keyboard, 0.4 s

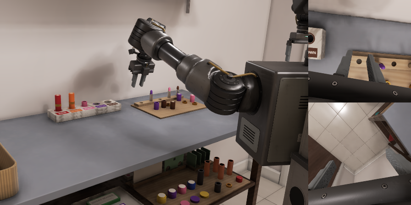R 689 197 1475, 0 100 0, -98 0 -17, 110. L -62 352 1468, -19 93 30, 84 0 54, 32. Base. Camera 460, 1 29 96, 100 -5 0

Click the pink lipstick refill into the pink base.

L> d78 r2 w50 i1 e2 j1
